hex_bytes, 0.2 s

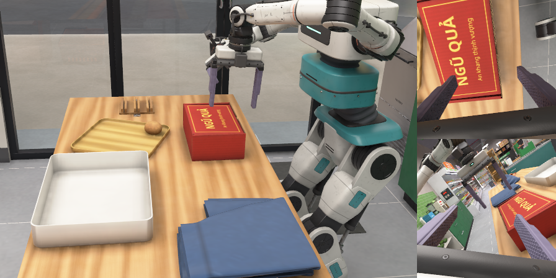R 82 513 1721, 12 0 -99, -74 67 -9, 111. L 86 544 1466, -7 100 0, 99 7 14, 117. Base. Camera 691, 1 41 91, 100 -3 0

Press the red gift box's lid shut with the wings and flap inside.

80680580280080080000065987C6BA80B8077FE0A4800800800
